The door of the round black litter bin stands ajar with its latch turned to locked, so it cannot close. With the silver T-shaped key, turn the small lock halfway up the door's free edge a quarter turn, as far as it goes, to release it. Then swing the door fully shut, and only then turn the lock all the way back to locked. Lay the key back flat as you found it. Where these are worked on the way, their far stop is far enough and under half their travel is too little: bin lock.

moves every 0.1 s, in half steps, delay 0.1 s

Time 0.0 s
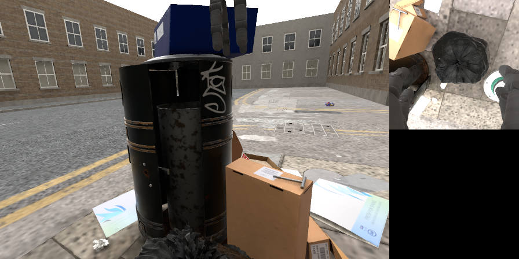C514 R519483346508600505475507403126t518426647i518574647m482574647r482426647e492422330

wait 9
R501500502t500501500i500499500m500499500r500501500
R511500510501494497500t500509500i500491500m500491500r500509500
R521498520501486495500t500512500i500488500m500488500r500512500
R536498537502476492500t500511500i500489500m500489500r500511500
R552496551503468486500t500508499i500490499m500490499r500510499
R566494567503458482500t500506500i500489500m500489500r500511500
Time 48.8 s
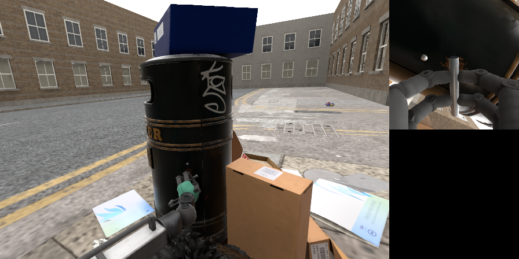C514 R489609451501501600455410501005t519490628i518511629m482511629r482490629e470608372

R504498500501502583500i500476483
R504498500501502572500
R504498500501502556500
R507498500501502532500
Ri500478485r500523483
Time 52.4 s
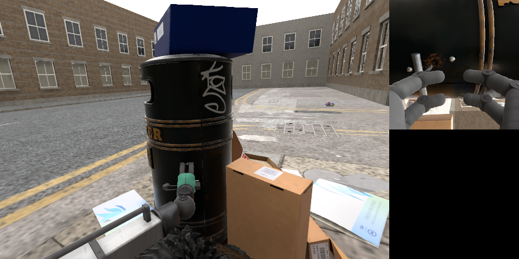C514 R488594444502500600500400500024t518480631i518520631m482520630r482480631e470596365

R500452500e500458500
R500452500e500458500
R500452500e500458500
R500452500e500458500
R500452500e500458500
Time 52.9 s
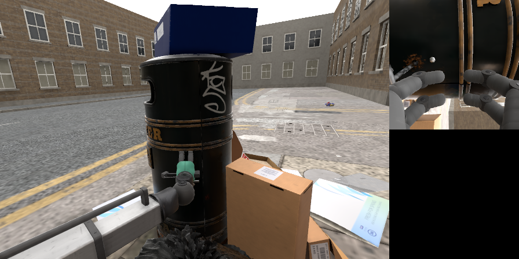C514 R488582444502500600500400500024t518480631i518520631m482520630r482480631e470583365

R500450500e500458500
R500450500e500458500
R500450500e500458500
R500454500e500458500
R500452500e500458500
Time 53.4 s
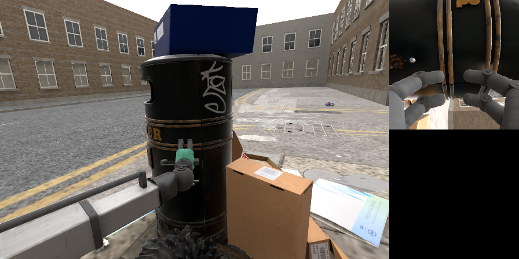C514 R488569444502500600500400500024t518480631i518520631m482520630r482480631e470571365

R500452500e500458500
R500452500e500458500
R500452500e500458500
R500456500e500458500
R500464500e500458500
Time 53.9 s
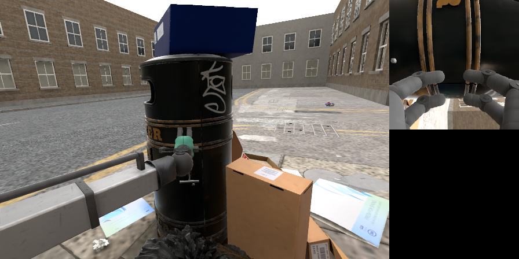C514 R488557444502500600500400500024t518480631i518520631m482520630r482480631e470558365

R500474500e500470500
R500486500e500486500
hold
hold
R508496505502504492500
